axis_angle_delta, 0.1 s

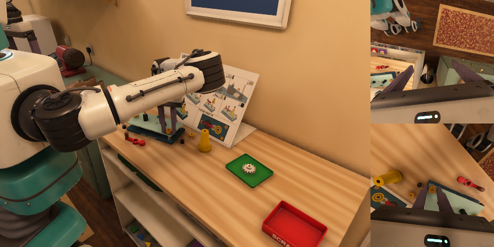R 486 -182 903, 0 0 -100, -24 97 0, 31. L 363 369 1133, 0 0 -100, 0 100 0, 128. Base. Camera -193 -625 1454, 74 40 -54, 46 -89 -3

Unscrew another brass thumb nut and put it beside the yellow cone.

right position: 0.0 0.0 0.0; rotation: 0.00 0.00 -1.00 2.0; gripper: 3.7
